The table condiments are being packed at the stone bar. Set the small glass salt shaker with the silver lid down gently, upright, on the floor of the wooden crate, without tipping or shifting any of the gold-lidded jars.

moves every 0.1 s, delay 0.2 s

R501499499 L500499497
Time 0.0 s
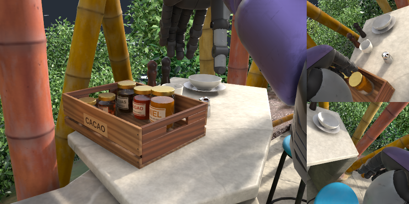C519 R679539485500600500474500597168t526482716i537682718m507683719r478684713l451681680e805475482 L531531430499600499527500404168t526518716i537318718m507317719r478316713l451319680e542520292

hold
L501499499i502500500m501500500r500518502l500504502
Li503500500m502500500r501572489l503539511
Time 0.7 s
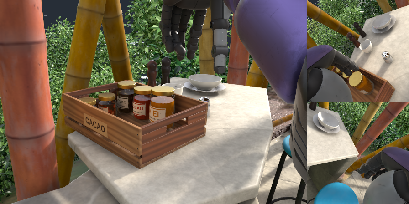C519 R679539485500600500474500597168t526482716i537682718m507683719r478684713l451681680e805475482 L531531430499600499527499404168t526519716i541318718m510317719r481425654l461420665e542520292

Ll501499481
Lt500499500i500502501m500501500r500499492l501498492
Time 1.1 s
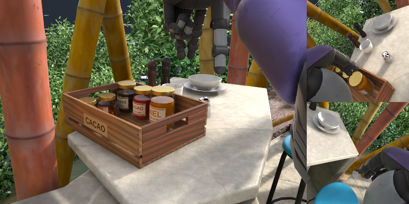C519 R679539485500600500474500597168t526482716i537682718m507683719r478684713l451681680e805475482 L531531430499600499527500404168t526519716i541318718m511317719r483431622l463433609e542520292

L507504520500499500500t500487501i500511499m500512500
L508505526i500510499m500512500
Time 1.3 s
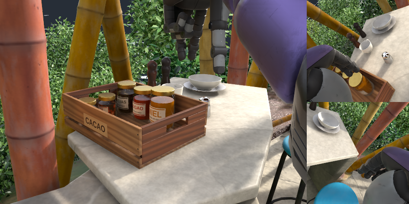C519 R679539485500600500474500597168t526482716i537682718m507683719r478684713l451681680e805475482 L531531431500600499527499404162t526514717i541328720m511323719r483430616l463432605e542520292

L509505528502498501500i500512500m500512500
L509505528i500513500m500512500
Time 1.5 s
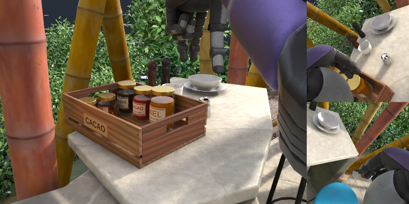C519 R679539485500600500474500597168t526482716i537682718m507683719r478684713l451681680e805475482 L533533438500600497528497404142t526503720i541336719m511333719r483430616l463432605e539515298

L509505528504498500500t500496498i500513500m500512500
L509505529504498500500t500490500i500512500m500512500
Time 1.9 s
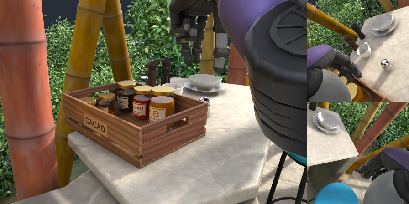C519 R679539485500600500474500597168t526482716i537682718m507683719r478684713l451681680e805475482 L537536451500600497531497405119t526497718i541354719m511350719r483430616l463432605e538515311

L510505529504498500500t500489500i500505500m500512500
L509506529503498501500t500489500i500503500m500505500
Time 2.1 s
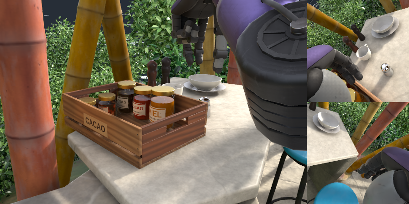C519 R679539485500600500474500597168t526482716i537682718m507683719r478684713l451681680e805475482 L539538458500600497532497405103t526489718i541363719m511358719r483430616l463432605e539517317

L510507529503498501500t500489500m500504500
L510508529503498501500t500489500
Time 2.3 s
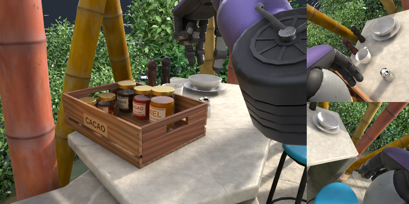C519 R679539485500600500474500597168t526482716i537682718m507683719r478684713l451681680e805475482 L540539463500600497534497406094t526484718i541364719m511364719r483430616l463432605e539518321

L510509528503498500500t500498500i500502500m500503500l500500499
L509511527503498500500t500491499i500507500m500506499r500499496l500499496
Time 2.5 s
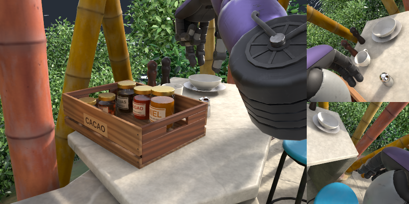C519 R679539485500600500474500597168t526482716i537682718m507683719r478684713l451681680e805475482 L543541471500600497535497407083t526475718i541365719m511365719r483430616l463432605e542521331

L509512527503498501500t500498500i500501500m500501500r500500499l501500500
L509514527503497501500t500489499i500503500m500503499r500499498l501500498
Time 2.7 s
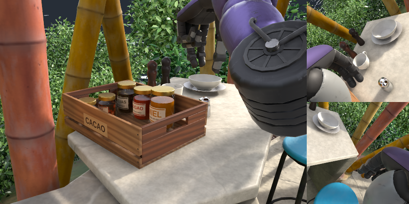C519 R679539485500600500474500597168t526482716i537682718m507683719r478684713l451681680e805475482 L544544477501600497537497407078t526473718i541368719m511368719r483430614l463431603e545523337

L509516525t500501500i500496500m500497500r500500502l500500502
L509518523503498501500l500500502
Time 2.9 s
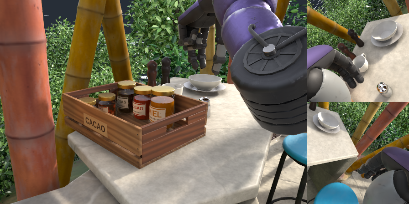C519 R679539485500600500474500597168t526482716i537682718m507683719r478684713l451681680e805475482 L546547484501600497539497408073t526468717i541369719m511369719r483430614l463431603e547525342

L507521520503498501500m500497501
L506524518503498501500
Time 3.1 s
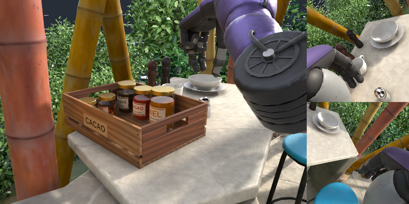C519 R679539485500600500474500597168t526482716i537682718m507683719r478684713l451681680e805475482 L548551489501600498540498408076t526469717i541367719m511367719r483430615l463431604e550526347

L505527514
L503529508502499501500
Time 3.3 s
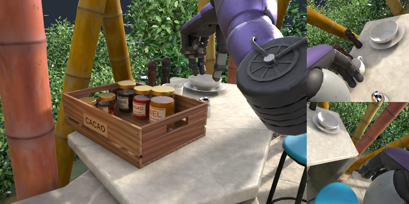C519 R679539485500600500474500597168t526482716i537682718m507683719r478684713l451681680e805475482 L549556493501600498541498409078t526470717i541366719m511366719r483430616l463432604e552529349

L502525503
L502519500502499500500
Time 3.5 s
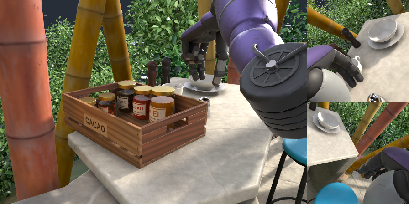C519 R679539485500600500474500597168t526482716i537682718m507683719r478684713l451681680e805475482 L550563496500600498542498409078t526470717i541366719m511366719r483430616l463432604e554531350

L501510498
L500503499
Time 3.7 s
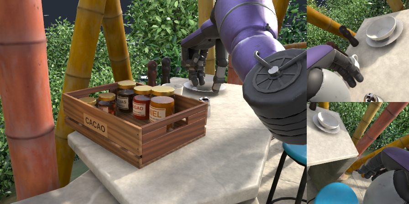C519 R679539485500600500474500597168t526482716i537682718m507683719r478684713l451681680e805475482 L550567496501600499542499409078t526470717i541366719m511366719r483430616l463432604e555533349

hold
hold
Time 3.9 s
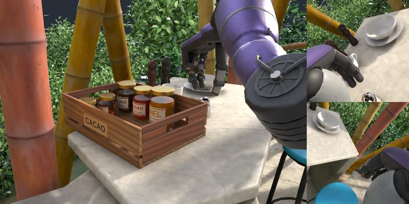C519 R679539485500600500474500597168t526482716i537682718m507683719r478684713l451681680e805475482 L550568496500600500543500410078t526470717i541366719m511366719r483430616l463432604e556534348

hold
hold
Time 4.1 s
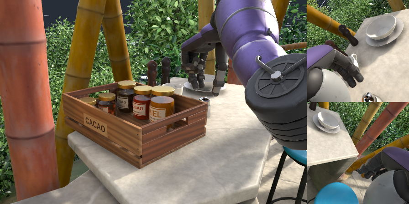C519 R679539485500600500474500597168t526482716i537682718m507683719r478684713l451681680e805475482 L550568496500600500543500410078t526470717i541366719m511366719r483430616l463432604e556534348

hold
L500498497
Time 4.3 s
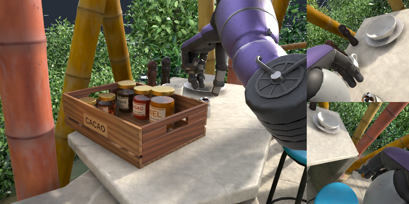C519 R679539485500600500474500597168t526482716i537682718m507683719r478684713l451681680e805475482 L550568496500600500543500410078t526470717i541366719m511366719r483430616l463432604e556534348

hold
hold
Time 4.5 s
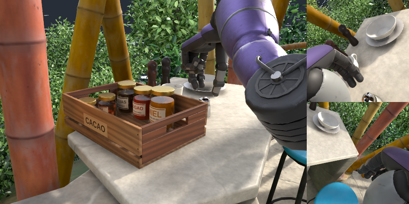C519 R679539485500600500474500597168t526482716i537682718m507683719r478684713l451681680e805475482 L550568496500600500543500410078t526470717i541366719m511366719r483430616l463432604e556534348

hold
L500500499t500499500m500501500
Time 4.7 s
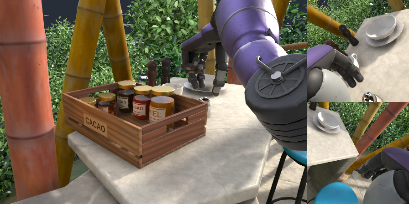C519 R679539485500600500474500597168t526482716i537682718m507683719r478684713l451681680e805475482 L550568496500600500543500410078t526470717i541366719m511366719r483430616l463432604e555534348

L500505499t500490500i500509500m500509500
L500512499t500488500i500511500m500512500
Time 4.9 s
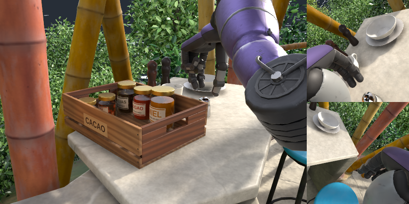C519 R679539485500600500474500597168t526482716i537682718m507683719r478684713l451681680e805475482 L550568496500600500543500410078t526470717i541366719m511366719r483430616l463432604e556534348

L500520499t500500501i501500500m500501500
L500524499t500494499i500502500m500503499r500500498l501500498
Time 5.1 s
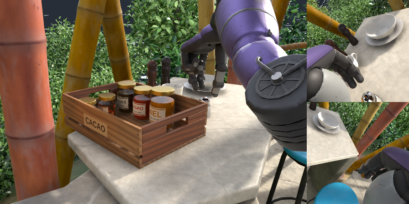C519 R679539485500600500474500597168t526482716i537682718m507683719r478684713l451681680e805475482 L550571496500600499543499410061t526462717i541374719m511374719r483430616l463432604e556535347

L500523498t500499500i500504500m500503500r499500500l501500500
L500519498t500496500i500505500r500500501
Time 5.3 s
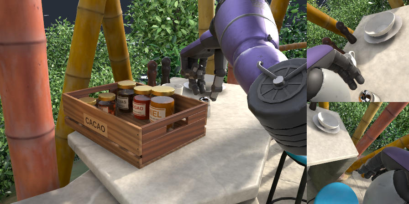C519 R679539485500600500474500597168t526482716i537682718m507683719r478684713l451681680e805475482 L550575496501600499542499409064t526463718i542372719m511373719r483430616l463432604e556535347

L500513499t500497500m500501500r500500501
L501509499t501487498i499505499m500506498r500499496l500499496
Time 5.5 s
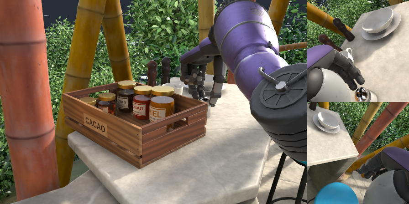C519 R679539485500600500474500597168t526482716i537682718m507683719r478684713l451681680e805475482 L549581496501600499542499409056t526460717i541377719m511378719r482430616l463432604e558538345

Lt500498500i500502500m500502500r500500499l500500499
Lt499504501i500500501m500499501r500500501l500501501
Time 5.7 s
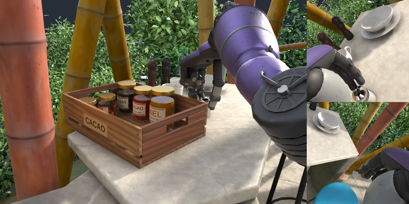C519 R679539485500600500474500597168t526482716i537682718m507683719r478684713l451681680e805475482 L549583496501600500542499409053t527457717i541377719m511378719r483430616l463432604e558538345

Lt499507501i501498501l500501502
L500499499
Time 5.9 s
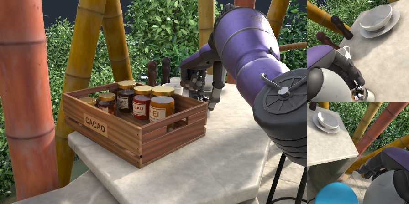C519 R679539485500600500474500597168t526482716i537682718m507683719r478684713l451681680e805475482 L550584496500600500543500410047t527453717i541379719m511381719r483430614l463431602e558539344

hold
hold
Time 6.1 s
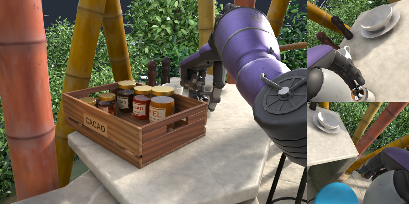C519 R679539485500600500474500597168t526482716i537682718m507683719r478684713l451681680e805475482 L550584496500600500543500410053t526458718i542378720m511379719r483430615l462432604e558539344

L500500499t500495500i500507500m500505500
L500501499
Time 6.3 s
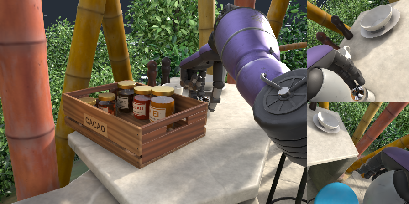C519 R679539485500600500474500597168t526482716i537682718m507683719r478684713l451681680e805475482 L550584496500600500543500410054t526458717i542378720m511379719r483430615l462432604e558539344

L501501499t500495500i500507499m500506499
Lt500496500i500507499m500501499
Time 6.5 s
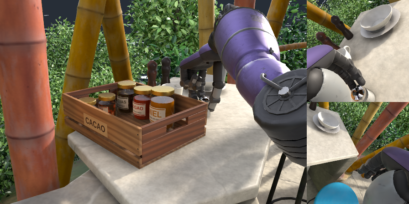C519 R679539485500600500474500597168t526482716i537682718m507683719r478684713l451681680e805475482 L550584496500600500543500410048t526456718i542382720m511381720r483430615l462432604e558539344

Lt500496500m500499500
Lt500499500i499500500m500501500l501500500
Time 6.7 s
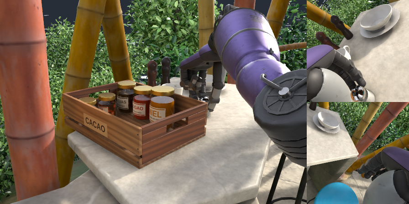C519 R679539485500600500474500597168t526482716i537682718m507683719r478684713l451681680e805475482 L550584496500600500543500410041t526452718i542387719m511384719r483430615l462432604e559539344

Lt501493498i499502499m500504499r500500497l501499498
Lt502487497i499505498m500507498r500500495l501499495
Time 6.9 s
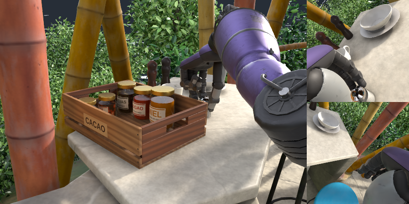C519 R679539485500600500474500597168t526482716i537682718m507683719r478684713l451681680e805475482 L550584496500600500543500410041t526452718i542387720m511384719r483430615l462432604e559539344

Lt502486497i499507498r500500495l501499495
L500498499t501486497i499508498m500507498r500500495l501499496
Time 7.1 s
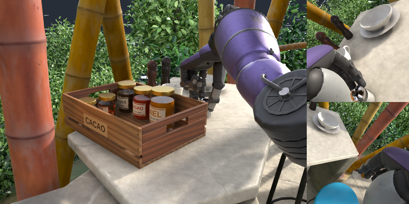C519 R679539485500600500474500597168t526482716i537682718m507683719r478684713l451681680e805475482 L550584496500600500543500410038t526451717i542387719m511385719r483430612l463431601e559539344

L500493499r500499495l501499496
L500486499t501489498i499507499m500506499r500499495l501499496
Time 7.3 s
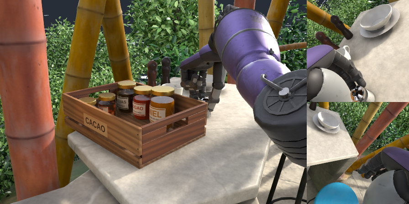C519 R679539485500600500474500597168t526482716i537682718m507683719r478684713l451681680e805475482 L550584496500600500543500410037t527450717i542387719m511386719r483430610l463431599e559539344

L500477499t501490498i499506499m500505499r500499495l500499496
L500469498t501488497r499499495l500499496
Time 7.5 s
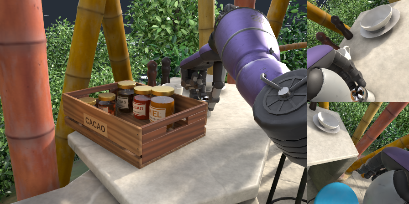C519 R679540485500600500474500597168t526482716i537682718m507683719r478684713l451681680e805475482 L550582496500600500543500410037t526451717i542388719m511386719r483429606l463430595e558539345

L499460497t501486497i499507498m500506498r499499495l500499496
L497453496500499500500t501485496r499498496l500499497
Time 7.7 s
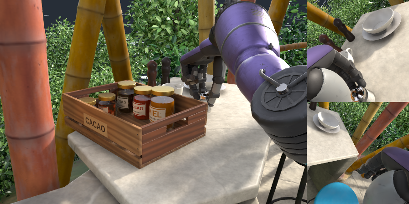C519 R679539485500600500474500597168t526482716i537682718m507683719r478684713l451681680e805475482 L550576496500600500543500410038t526451717i542388719m511386719r483429603l462429593e557537345

L493449494500498500500l500498498
L490449490499498500500r500497498
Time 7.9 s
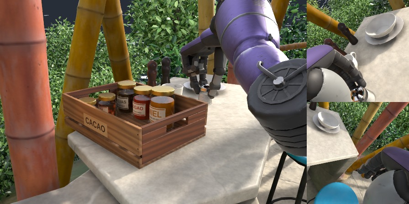C519 R679539485500600500474500597168t526482716i537682718m507683719r478684713l451681680e805475482 L549566496500600501543501410037t526450717i542388719m511386719r483428600l462428590e555534347

L485451485499498500500
L479456480499498499500
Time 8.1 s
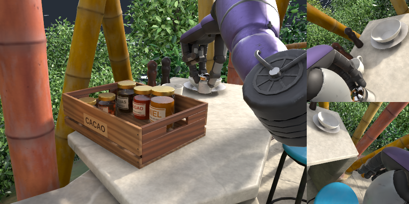C519 R679539485500600500474500597168t526482716i537682718m507683719r478684713l451681680e805475482 L547555494499600501545502411037t527450717i542388719m511386719r482427599l461427589e553530348

L471464474499498499500
L466473470499497499500
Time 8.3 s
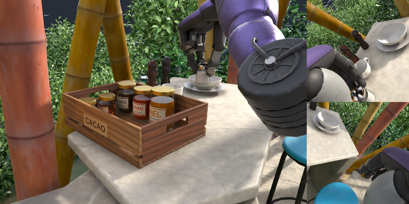C519 R679540485500600500474500597168t526482716i537682718m507683719r478684713l451681680e805475482 L543546490499600501546502411037t527450717i542388719m511386719r483425598l461426589e550526347

L463484466499497499500
L461493464499497499500
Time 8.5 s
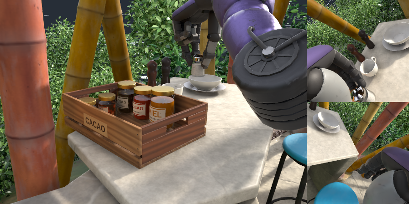C519 R679539485500600500474500597168t526482716i537682718m507683719r478684713l451681680e805475482 L536540484499600501548502412037t527450717i542388719m511386719r483425598l461426589e547523343

L460498464498496499500
L460499463498496500500
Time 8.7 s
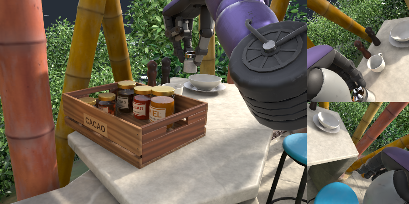C519 R679539485500600500474500597168t526482716i537682718m507683719r478684713l451681680e805475482 L528538477500600502550502413037t527450717i542388719m511386719r483425598l461426589e543521335

L460499464499497500500
L460500464499497500500
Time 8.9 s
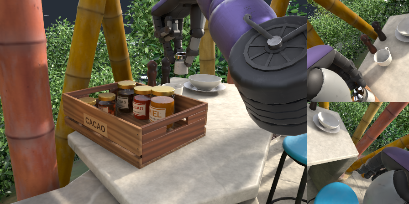C519 R679539485500600500474500596168t526482716i537682718m507683719r478684713l451681680e805475482 L521538471500600501551501414037t527450717i542388719m511386719r483425598l461426589e542520332

L461503463498496501500
L462507464498496501500
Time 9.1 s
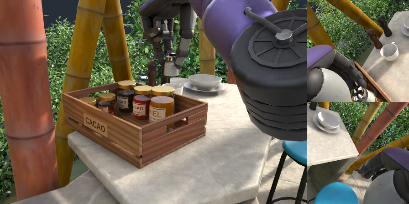C519 R679539485500600500474500597168t526482716i537682718m507683719r478684713l451681680e805475482 L510538462500600502553501415037t527450717i542388719m511386719r483425598l461426589e539517320

L465513466
L468520469498497500500
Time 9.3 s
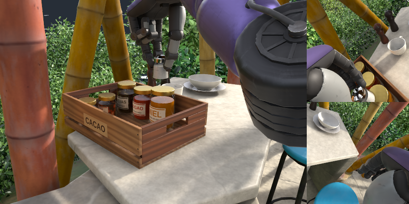C519 R679539485500600500474500596168t526482716i537682718m507683719r478684713l451681680e805475482 L504539456500600501555501416037t527450717i542388719m511386719r483425598l461426589e538516316

L477525477
L486527486499498501500
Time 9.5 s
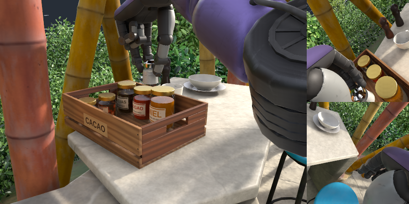C519 R679539485500600500474500597168t526482716i537682718m507683719r478684713l451681680e805475482 L495543448500600501556501417037t527450717i542388719m511386719r483425598l461426589e538515306

L495522493
L500515497
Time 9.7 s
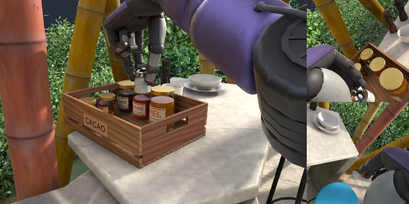C519 R678539485500600500474500597168t526482716i537682718m507683719r478684713l451681680e805475482 L491549445501600502557501418037t526450717i542388719m511386719r483425598l461426589e539517302

L501506499t501487497m499507497r499499499
hold
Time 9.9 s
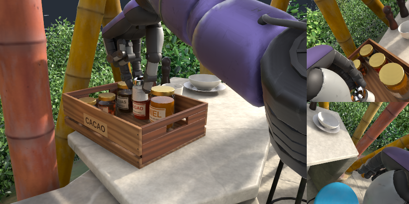C519 R679539485500600500474500597168t526482716i537682718m507683719r478684713l451681680e805475482 L490553445500600501558501418037t527450717i542388719m511386719r483425598l461426589e540519302

L501499498
hold
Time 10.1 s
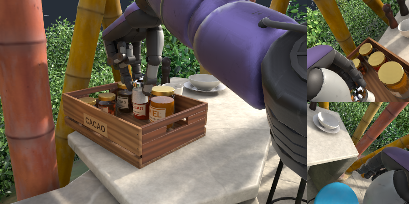C519 R679539485500600500474500597168t526482716i537682718m507683719r478684713l451681680e805475482 L490554445500600501558501418037t527450717i542388719m510386719r482425598l461426589e540519302

hold
hold
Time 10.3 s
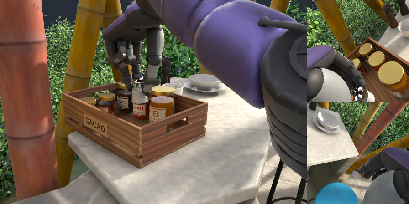C519 R679539485500600500474500597168t526482716i537682718m507683719r478684713l451681680e805475482 L490554445500600500558501418037t527450717i542388719m510386719r482425598l461426589e540519302

hold
L501500498
